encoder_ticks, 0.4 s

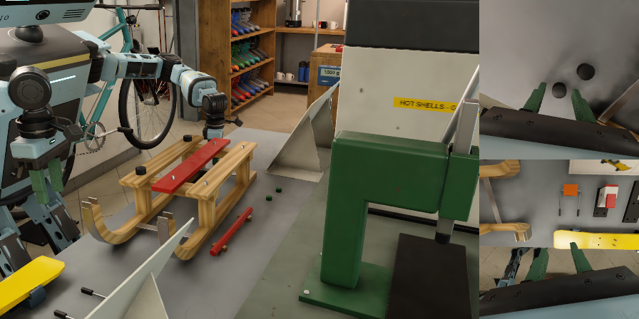R joints 118 64 -83 110 -83 100 33, 451 -337 1052, 0 1 -100, 24 -97 -1, 43. L joints 92 71 -86 103 79 -76 -127, 446 423 842, 1 0 -100, 35 -94 0, 50. Torso joints 442. Base. Camera 1095 -904 1436, -36 85 -38, 92 39 1
3395,2779,1106,3303,1106,3187,2423,43,3090,2859,1066,3219,2950,1188,607,50,442,0,0,2048

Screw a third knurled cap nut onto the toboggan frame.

3395,2779,1106,3303,1106,3187,2423,43,3082,2856,1063,3215,2945,1198,607,10,442,0,0,2048
